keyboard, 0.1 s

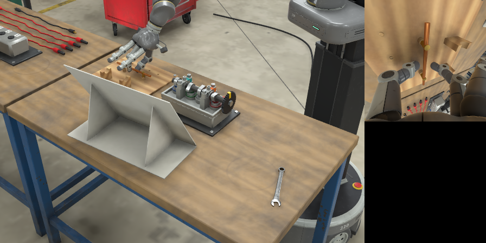R -209 952 1711, -46 87 -17, -56 -44 -70, 25, tips 0 -25 175, 30 125 157, 0 23 178, -30 123 159. Base. Camera 1803, -1 58 81, 100 1 0

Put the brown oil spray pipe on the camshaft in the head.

> x7 thumb 0 1 0 middle 0 -1 0
